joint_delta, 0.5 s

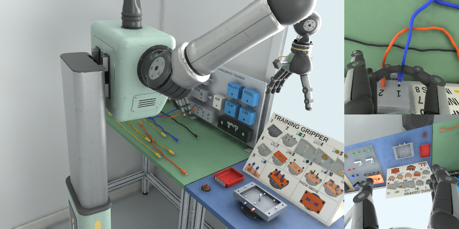R joints 151 44 -136 108 -80 38 50, 479 -311 1337, 0 0 -100, 0 100 0, 126, tips 0 -75 145, 23 74 147, 0 74 147, -23 74 147. L joints 78 55 -107 64 -58 4 19, 568 508 933, 8 1 -100, -13 99 0, 1, tips 0 11 129, 23 -88 141, 0 -7 131, -23 -77 146. Torso joints 912. Base. Camera -353 -964 1707, 47 78 -42, 87 -49 6

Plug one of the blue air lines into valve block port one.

R500501500501500500500500t500500500i500500500m500500500 L481473503457513503516499t500492495i500501500m500514491r500500499 B500500500
